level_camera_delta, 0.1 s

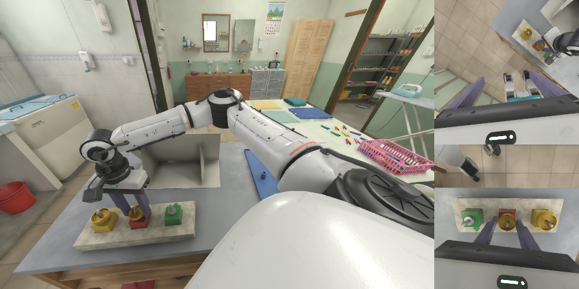R -258 443 264, 0 100 0, -100 0 4, 55. L -348 146 45, 0 100 0, 62 0 78, 128. Base. Head -52 34. Camera 537, 0 57 82, 100 0 0

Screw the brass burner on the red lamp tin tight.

R500500500500500500484 B500500500 E500500
